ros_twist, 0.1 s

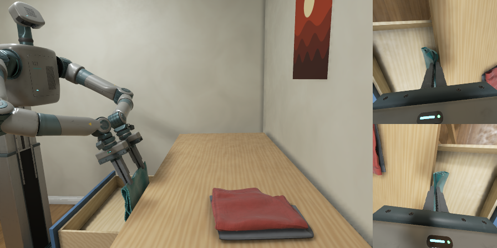R 654 -271 864, 39 0 -92, -92 -2 -39, 6. L 648 -86 862, 39 1 -92, 92 1 39, 6. Base. Camera 1037 -1160 1276, -14 97 -18, 99 13 -4

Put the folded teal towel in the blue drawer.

right_twist: {linear: {x: -0.001, y: -0.011, z: -0.033}, angular: {x: 0.00, y: 0.00, z: 0.00}}
right_gripper: {position: 0.000}
left_twist: {linear: {x: 0.000, y: 0.000, z: -0.041}, angular: {x: 0.00, y: 0.00, z: 0.00}}
left_gripper: {position: 0.000}
cmd_vel: {linear: {x: 0.000, y: 0.000}, angular: {z: 0.00}}
